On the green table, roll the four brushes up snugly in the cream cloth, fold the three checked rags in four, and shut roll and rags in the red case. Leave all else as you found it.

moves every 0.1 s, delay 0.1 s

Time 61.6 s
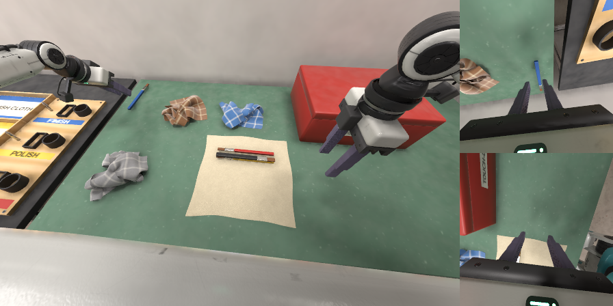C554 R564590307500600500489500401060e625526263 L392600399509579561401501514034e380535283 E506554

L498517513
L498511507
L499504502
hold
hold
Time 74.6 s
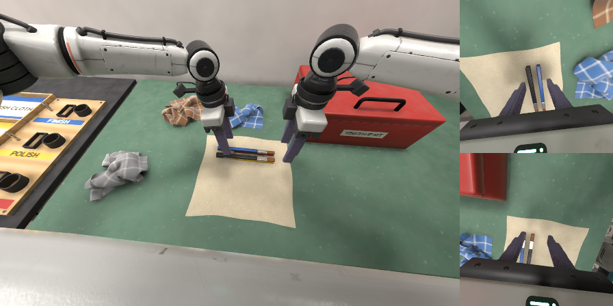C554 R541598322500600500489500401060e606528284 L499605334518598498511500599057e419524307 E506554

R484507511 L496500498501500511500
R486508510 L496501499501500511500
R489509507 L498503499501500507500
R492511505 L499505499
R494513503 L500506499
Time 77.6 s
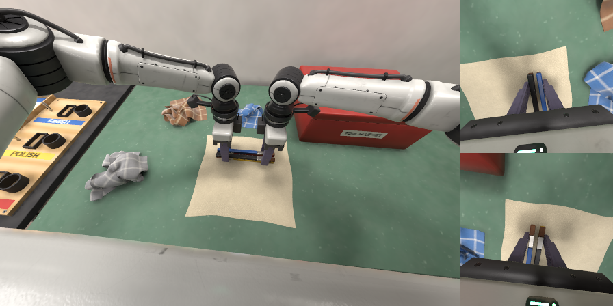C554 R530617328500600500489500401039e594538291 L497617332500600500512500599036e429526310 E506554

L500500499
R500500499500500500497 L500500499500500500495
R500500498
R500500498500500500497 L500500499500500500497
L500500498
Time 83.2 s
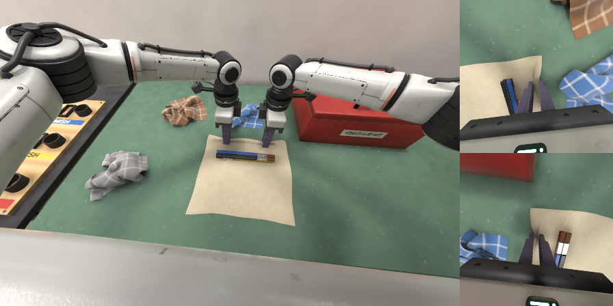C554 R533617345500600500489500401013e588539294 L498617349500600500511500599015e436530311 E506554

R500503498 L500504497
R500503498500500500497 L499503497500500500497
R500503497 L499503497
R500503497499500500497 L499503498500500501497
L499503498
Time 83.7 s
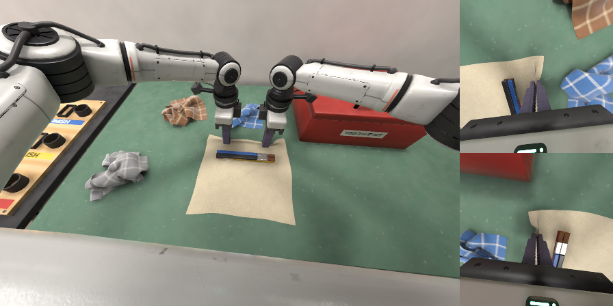C554 R533617344500600501489501401002e589539294 L498617347500600500511500599002e435530311 E506554

R500502498 L499503498499500500500
R500503497 L499504497
hold
hold
R501502499
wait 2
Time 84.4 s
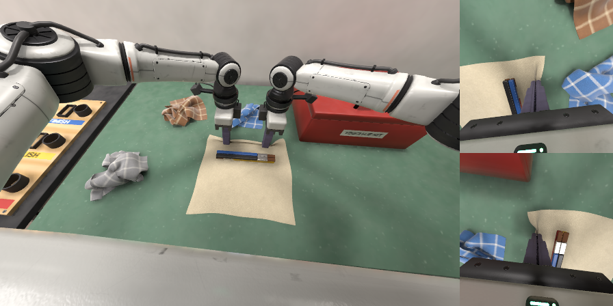C554 R533617343500600500489500401002e589539294 L497617347500600500510500599002e435530311 E506554

R501497498502501499500 L499499498502501500500
R501492497505501499500 L498495496505501500500
R500490497507501499500 L498492497507500500500
R500491497508500499500 L499492497508500500500
R501494497508500499500 L499494498508500499500
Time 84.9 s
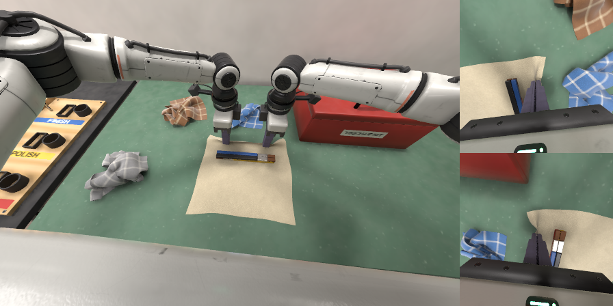C554 R533614341501600509488509401002e592537292 L497615345500600508511492599002e431527310 E506554

R500494497508500499500 L499494497508500499500
R500493495510500498500 L499493495510500499500
R500493493512500498500 L499492493512500499500
R500493492513500498500 L498492492513500499500e493485496
R500492492513500498500 L498493492514500499500e495485496
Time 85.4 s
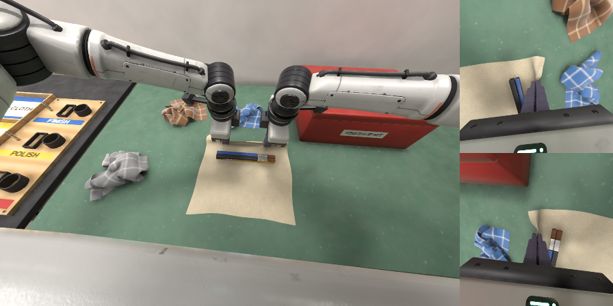C554 R533610339503596528489528405002e598534290 L497611342503596528511472595002e426521309 E506554

R500494491514501498500e505495497 L498495491514500499500
R499496490515501498500 L498497490515500499500
R499497489516500498500 L498497489516500499500
R500498488515500498500 L498497489515500499500
R500499490512500498500 L498499491512500499500
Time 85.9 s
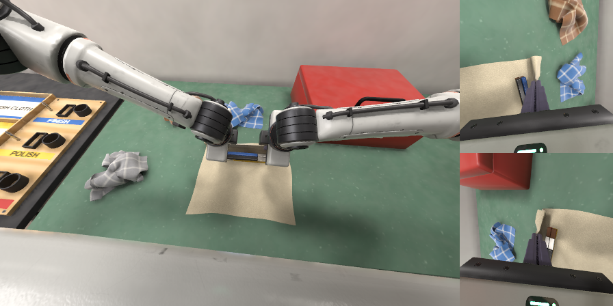C554 R532607333506584554490555417002e601533288 L496608337506584554510446583002e426517307 E506554

R500501493510500498500 L498501493510499499500
R500502494509500498500 L498502494509499499500
R500502494509500499500 L499502494509500500500
R500502494509501499500 L499502494509500500500
R500501494508501498500 L499502494509500499500
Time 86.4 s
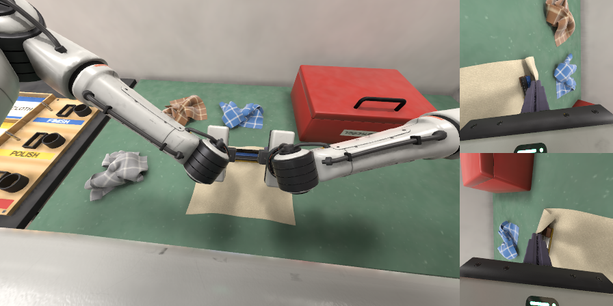C554 R532608329507572570491570429002e599537289 L496608333508572569509431572002e430520309 E506554

R500501496505500499500
Re497499501 L499500499
hold
R500500500
hold
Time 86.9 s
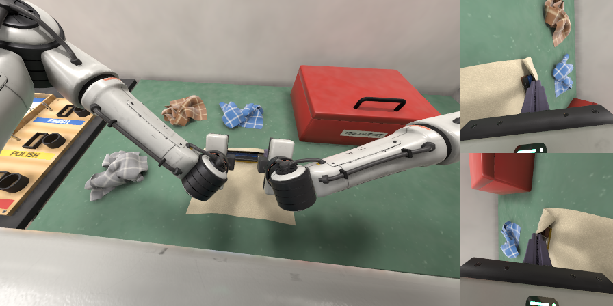C554 R531608328508567574492574433002e597539290 L496608332509568573508426567002e433523310 E506554

L499500500501499500500
R500500498502500499500 L499500498503499500500
R500500496504500499500 L499500496504500500500
R500500496505501499500 L499500496505499500500e510502502
R500500496504501499510 L499500497505499500510
R500500497502500499506 L500499498503500500507
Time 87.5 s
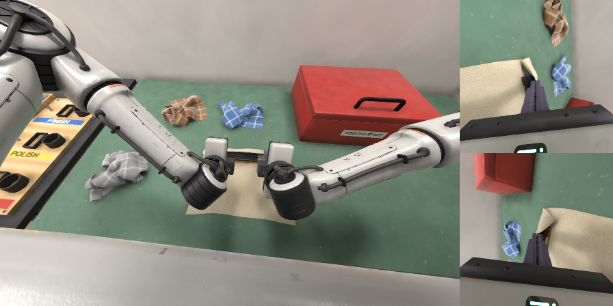C554 R531608327508563577492577437002e595541291 L495608330508564577507423563002e436524310 E506554

R500499498501500499511 L500499498501500500511
L500499498
R499499499
hold
hold
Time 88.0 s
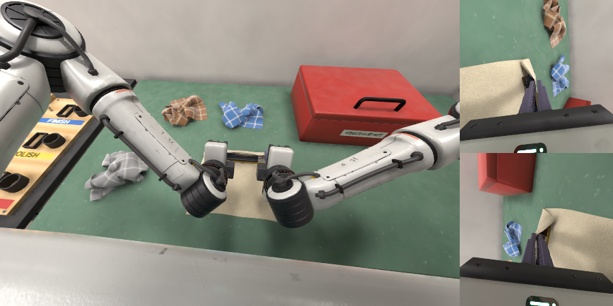C554 R531608325509562578493579439007e594542291 L495608329508561579507421561009e437525310 E506554

hold
L500499500
hold
L500500500
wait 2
R499499497499500500500 L501499496499500500500
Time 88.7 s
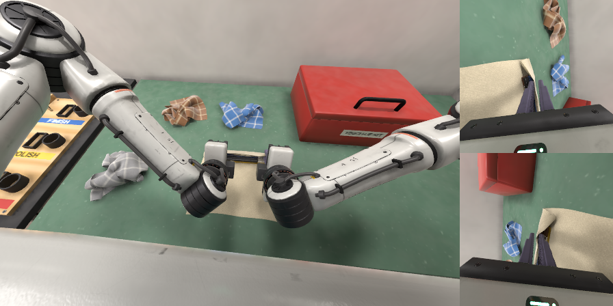C554 R531608325509562578493579439013e593542291 L495608329508561579507421561013e437525310 E506554

R498498494 L502498493498500500500
R497497492499500500500 L502497492
R497497493498500500500 L502497493499500500500
R498497494 L501497493498500500500
R498496495498500501506 L501495495497500500506
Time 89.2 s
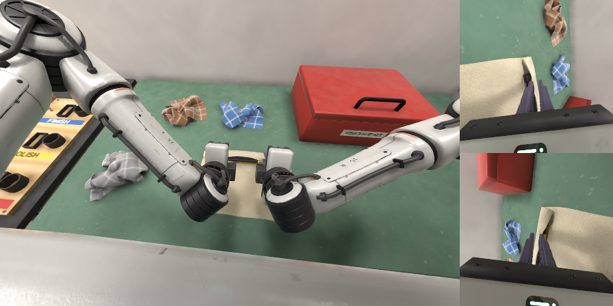C554 R530607322509563577493577437013e592542292 L496607326508563577507422563013e438524310 E506554

R498495497493500501500 L501494497493500501500
R499494498487500501511 L500494498487500502512
R500493499485500502500 L500493499485500502500
R500492500485500502507 L500492499485500501505
R500492501485500502500e510483494 L501492500485500501500e481484494
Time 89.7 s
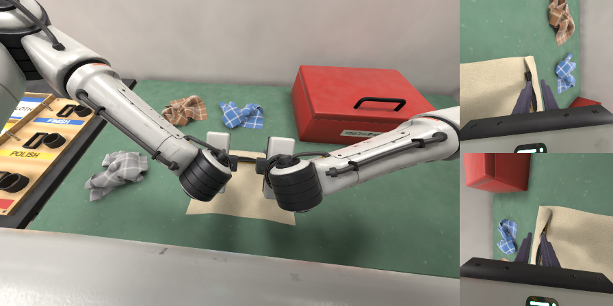C554 R529603321508575565492566425024e596537290 L496604324507575565509434575025e431518309 E506554

R500493501485500502505 L501493502485500501505
R500495502486500502500 L501495503485500502500
R500497504486500502506 L500497504486500502506
R500498506486500502500 L500498505487500501500
R501499506487500502505 L500499506487500501505
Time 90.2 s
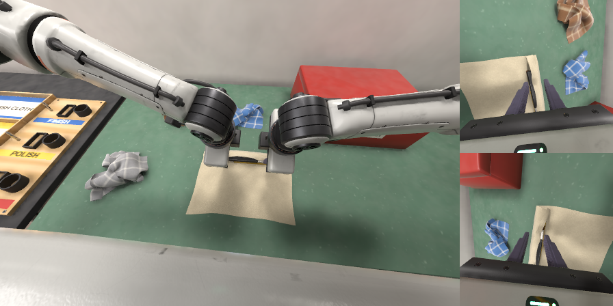C554 R529600322505591542490542410041e600531288 L497600325504591542510458590041e424513306 E506554

R501500506487500502500 L501500506486500501500
R501500506487500501505 L501500506486500501505
R501500506487500501500 L500500506487500502500
R500499506487500502505 L501500506487500502505
R501499506486500502500 L502499506487500502500
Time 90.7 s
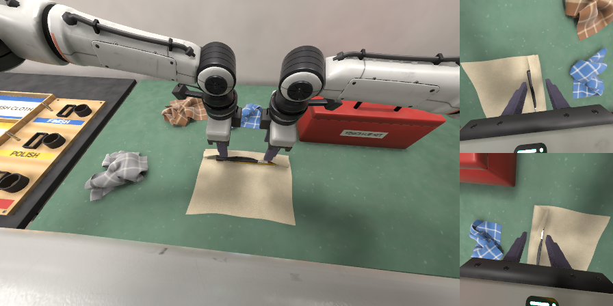C554 R530600325502598517489517402051e599531289 L497600329502599517511483598051e423516307 E506554

R501500506487500501500 L501499506488500501500
R500500503493500501500 L500499503493500500500e505501501
L499500501498500500500
L500499500
L500500500500500500500
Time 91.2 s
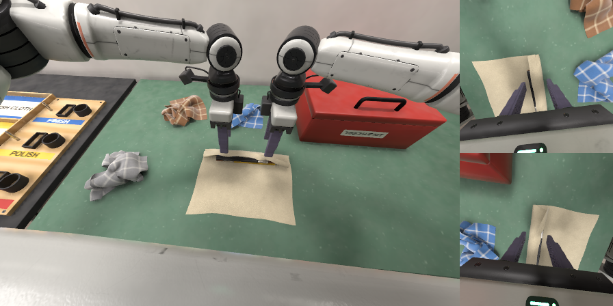C554 R530599327500600500489500401056e596533291 L497599331500600500511500599056e427519308 E506554

R500500501
hold
hold
R500510498 L500510498
R499520496 L500520496
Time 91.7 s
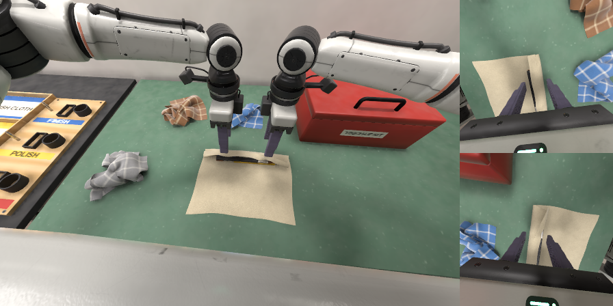C554 R530600327500600500488500401056e596532291 L497600331500600500511500599056e427519308 E506554

R499525496499499500500e500507500 L499525495
R500523496e500507500 L499523496e499507501
R500517498 L499518498e501506501
R500512499 L501512499e501506501
R500510500 L501510500e501506501
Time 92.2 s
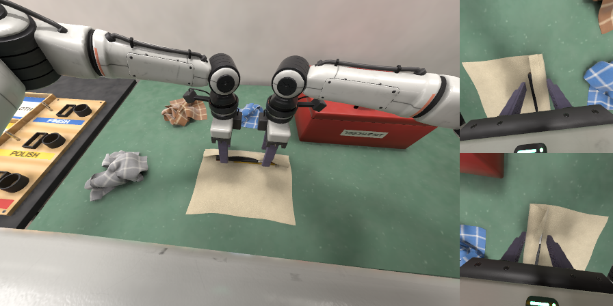C554 R530611325500600499489499401056e596537291 L497611329500600500511500599056e427523309 E506554

R500510500 L500509500e501506501
R500510500 L500510500
R500509500 L500509500
R500506500 L500505500
hold
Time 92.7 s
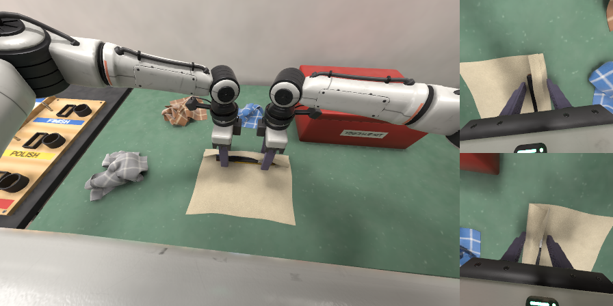C554 R530616325500600499489499401056e596540290 L497616329500600500511500599056e428527310 E506554

L500500500
R500499500500500500494 L500500500500500500495
hold
hold
R500500500
hold
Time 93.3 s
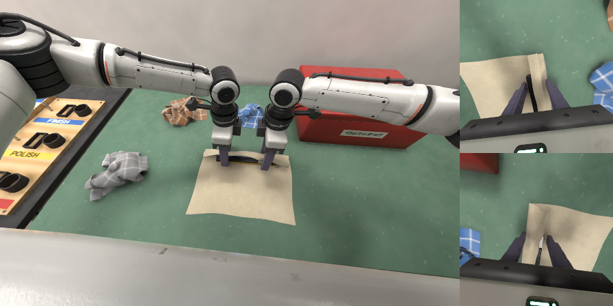C554 R530616325500600499489499401050e596540290 L497616329500600500511500599051e428527310 E506554

hold
R500500500500500500495 L500500500500500500494
hold
R500500499500500500494 L500500500500500500494
hold
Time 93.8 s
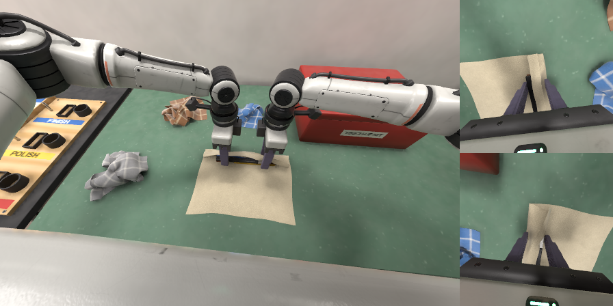C554 R530616325500600499489499401039e596540290 L497616329500600500511500599039e428527310 E506554

hold
R500500500500500500494 L500500499500500500495
hold
hold
R500500500500500500492 L500500500500500500494
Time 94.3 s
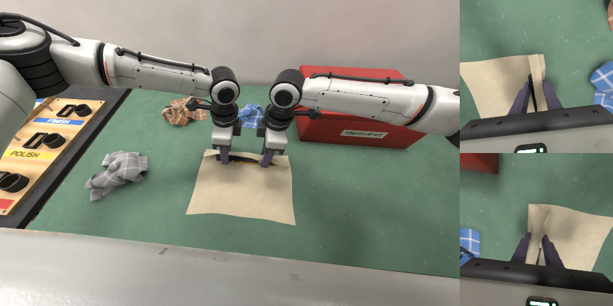C554 R530616325500600499489499401033e596540290 L497616329500600500511500599034e428527310 E506554

hold
R500500500500500500492 L500500500500500500494
hold
R500501499
hold
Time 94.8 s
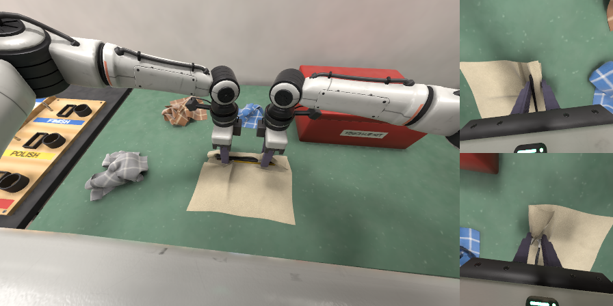C554 R530616325500600499489499401027e596540291 L497616329500600500511500599027e428527310 E506554

L499502499500500501492
hold
R502501501500500499505
R502500501500500499504 L499501500500500500504
R502500500500500499490 L499501500500500500490
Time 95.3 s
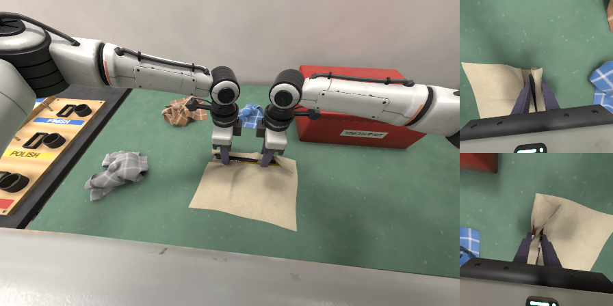C554 R529616325500600500489500401027e596540290 L497616329500600500511500599027e428527310 E506554

hold
hold
R501501501500500500500
hold
hold
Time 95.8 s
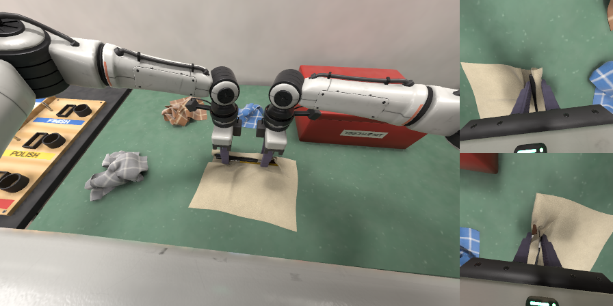C554 R529616325500600500489500401027e596540291 L497616329501600500511500599026e427527310 E506554

hold
hold
hold
hold
hold
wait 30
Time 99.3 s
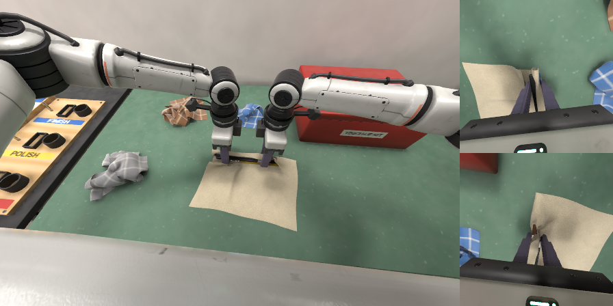C554 R529616325500600500489500401027e596540291 L497616329501600500511500599026e427527310 E506554

hold
hold
hold
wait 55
R502501500500500500510 L499500500500500501510
R502501500500500500515 L498500500500501501516
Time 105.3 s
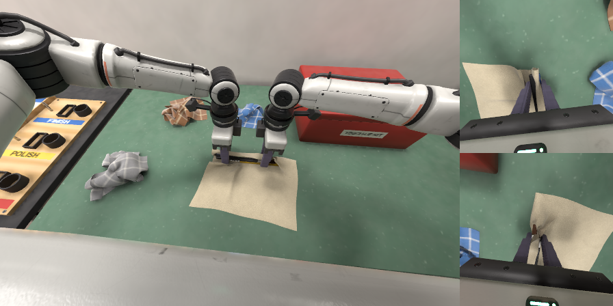C554 R529616325500600500489500401027e596540291 L497616329501600500511500599026e427527310 E506554

R502501501
R503501501 L497501500499500501500
L500500500
R500499500 L501498500
R500492500 L500492500
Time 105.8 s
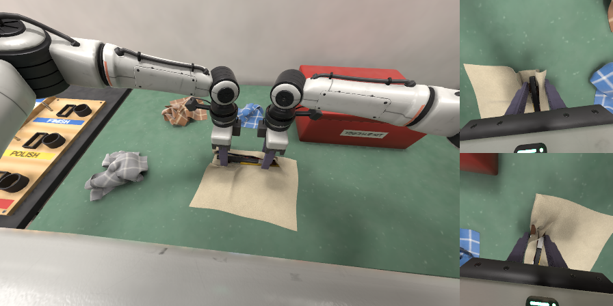C554 R530616325500600500489500401042e596540290 L497616328499600499511501599042e428527310 E506554

R500485500501501500504 L500485500500500500504
R500482500 L500482500
R500482499 L500482500
R500482500 L500482500
R500482500499500500504 L500482500500500500504
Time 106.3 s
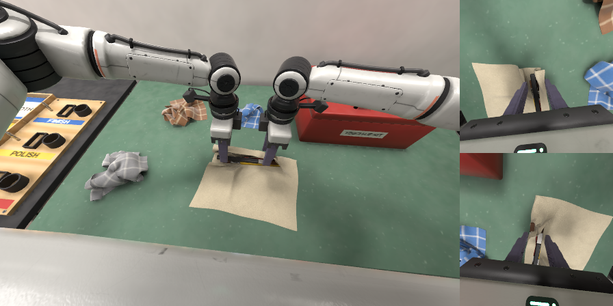C554 R530609325500600501488501401046e597537290 L497609328499600499511501599046e427524309 E506554

R500483500 L500483500e500488498
R500484500 L500484500
R499490500 L500490500
hold
R500500500
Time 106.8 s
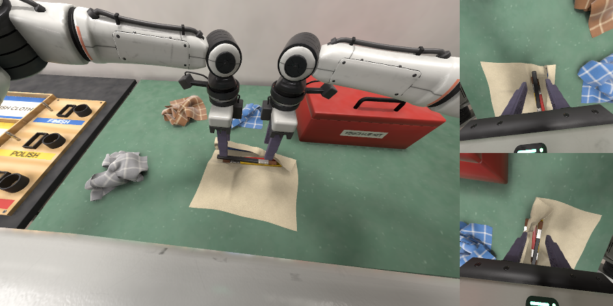C554 R530601325500600500488500401050e597533290 L497601328499600500511501599050e426519308 E506554

hold
hold
hold
hold
hold
hold
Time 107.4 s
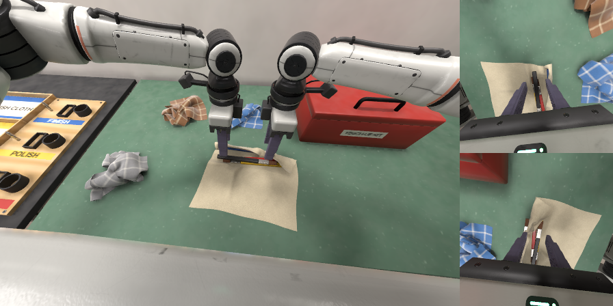C554 R530601325500600500488500401050e597533290 L497601328499600499511501599050e426519308 E506554

R508501506501500500496 L494500505500501500496
R517502511501500499491 L487501511501501500493
R520503512 L485501513
R519503512500499500495 L485501513
R519503512 L485501513500500500497
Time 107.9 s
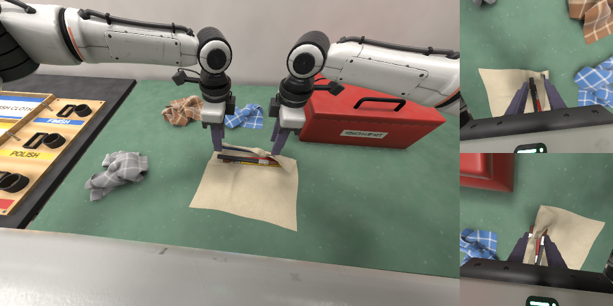C554 R537602329501600500489501401036e599533289 L491601333500600500512500599043e423520308 E506554

R518503511 L485501512
R511502507 L491501507
hold
L500500500
R500500500
L501500500500500500497
L505502498
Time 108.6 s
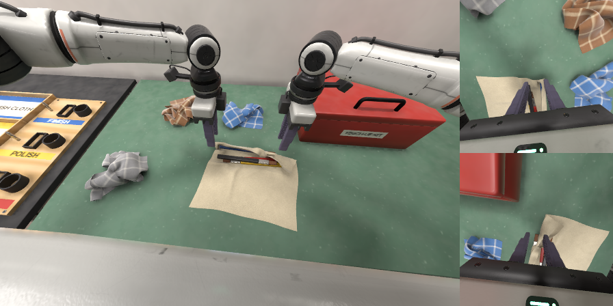C554 R543603333500600501489501401036e602534287 L487601337500600500512500599040e419521307 E506554

L510503496500499499496
L513504496
L513504496500500500497
L512504496
L512504496500500500497e511498502
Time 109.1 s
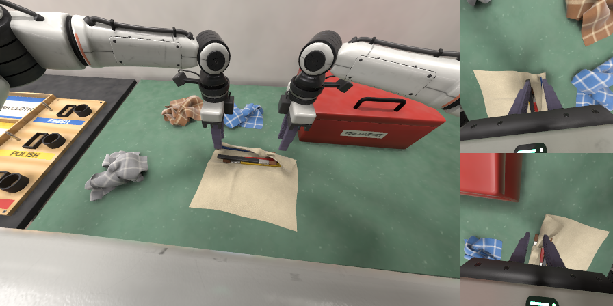C554 R543603333500600501489501401036e602534287 L492603335500600500511500599033e423522308 E506554

L512504496
L511504496500499500497
L507508497
L503512500500500500497
L500514501
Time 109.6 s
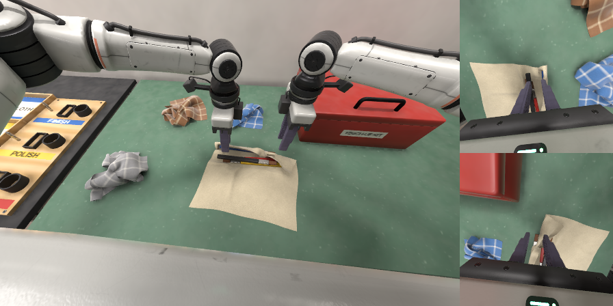C554 R543603333500600501489501401036e602534287 L497607333500600500510500599024e428522309 E506554

L500514500500500500497
L500513499
L500512500
L500508503
L500503505
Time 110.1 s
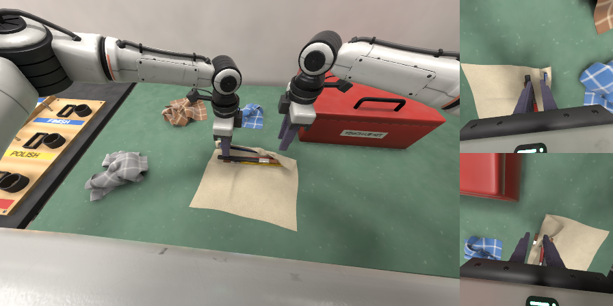C554 R543603333500600501489501401036e602534287 L497613334500600500511500599021e429526310 E506554

L500502506
L500502507
L500502506501500500500
L500502506501500500506
L500502507
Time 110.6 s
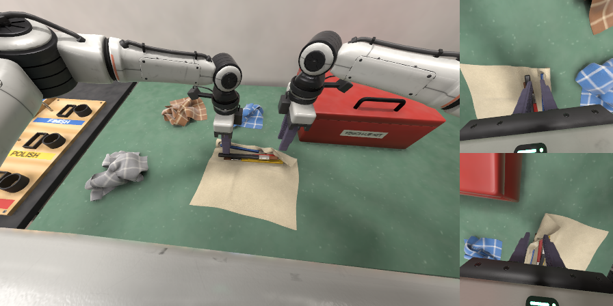C554 R543603333500600501489501401036e602534287 L498613336500600500511500599022e430527310 E506554

L500502507500500500513
L500503506
L501502506501500500507
L501502506
L500503506
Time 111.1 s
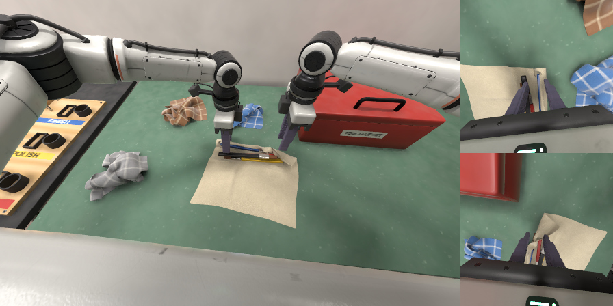C554 R543603333500600501489501401036e602534287 L498613340501600500511500599042e431528310 E506554

L500505504
L499507502
L499509501
L499511501
L499512501e504501501
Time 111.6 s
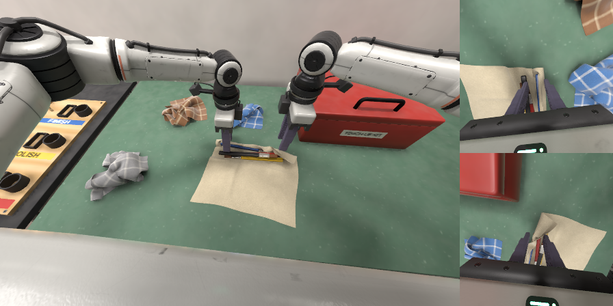C554 R543603333500600501489501401036e602534287 L498614341501600500511500599042e432529311 E506554

L499512501501500501500
hold
hold
L499511501
hold
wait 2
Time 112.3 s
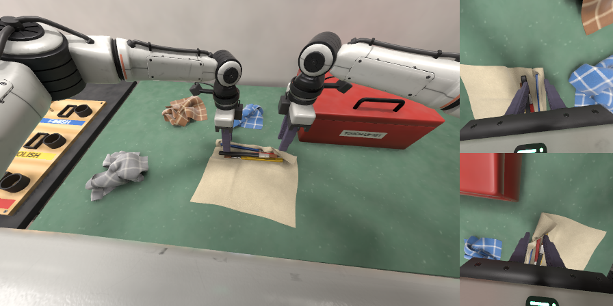C554 R543603333500600501489501401036e602535287 L499614341501600498511501599042e432529311 E506554

hold
hold
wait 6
L499506501
L499501501
L499497501
